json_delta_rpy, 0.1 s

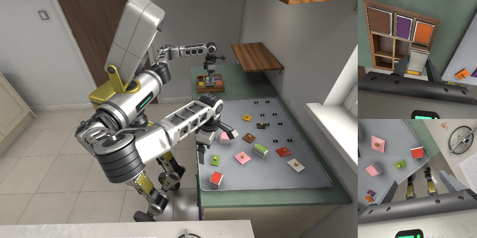R 402 -44 208, 0 0 -100, 0 -100 0, 110. L 175 614 97, 0 0 -100, 42 -91 0, 45. Base. Camera 537 -451 753, -38 63 -67, 89 45 -8

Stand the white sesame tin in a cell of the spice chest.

{"left": {"position": {"x": -0.1, "y": -0.1, "z": -4.2}, "grip": 0.32}}
